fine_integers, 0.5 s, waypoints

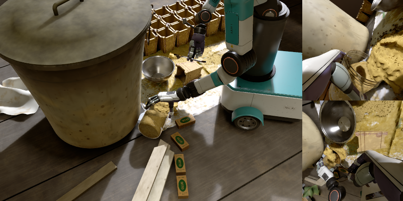R 302 -42 204, 6 99 -14, 9 -14 -99, 0, tips 16 41 121, 24 53 121, 7 55 122, -8 29 64, -17 31 56. L 418 206 65, 36 38 -85, -93 12 -35, 93, tips 15 14 120, 21 -107 118, 4 -105 122, -13 -103 120, -28 -100 99. Camera 185 1193 1204, 18 -67 -72, -98 -21 -4
30206,-4248,20449,-17086,-375,-1208,0,1599,4099,12064,2413,5346,12075,663,5492,12231,-790,2896,6406,-1722,3094,5642,41821,20642,6513,-17871,18700,359,9310,1521,1429,11964,2106,-10651,11757,396,-10539,12179,-1250,-10277,11992,-2793,-9969,9917

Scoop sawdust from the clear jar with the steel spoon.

30276,-4303,20457,-17088,-367,-1223,0,1732,5284,11568,2218,4630,11832,595,5085,12019,-817,2918,6312,-1701,3102,5741,42098,20651,6495,-17854,18724,376,8835,1504,668,12104,2108,-9678,12143,397,-10123,12336,-1250,-10187,12017,-2792,-9703,10077
